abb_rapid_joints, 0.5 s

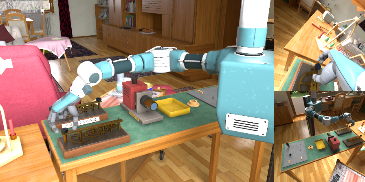R joints 85 13 -88 75 71 -55 25, 636 126 93, -1 0 -100, 76 65 0, 46, tips 15 16 124, 23 77 125, 6 78 125, -10 41 66, -21 39 60. Torso joints 601. Base. Camera 7 810 553, 41 -85 -34, -90 -44 -1
MoveAbsJ [85.5,13.4,-88.4,75.0,70.7,-55.2,25.5], vmax, fine, tool0;
g_MoveTo 46.2;
Set_thumb [14.9,16.1,124.4];
Set_index [23.3,77.1,125.1];
Set_middle [6.4,77.5,125.3];
Set_ring [-9.6,40.5,65.7];
Set_little [-21.5,38.7,59.5];
Set_torso [600.6];
Set_base [0.0,0.0,0.0];

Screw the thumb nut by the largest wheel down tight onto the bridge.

MoveAbsJ [80.8,8.0,-76.8,54.8,99.5,-65.0,-41.7], vmax, fine, tool0;
g_MoveTo 46.7;
Set_thumb [15.0,15.4,124.4];
Set_index [23.3,77.2,125.1];
Set_middle [6.4,77.0,125.2];
Set_ring [-9.6,40.6,65.9];
Set_little [-20.9,38.9,58.8];
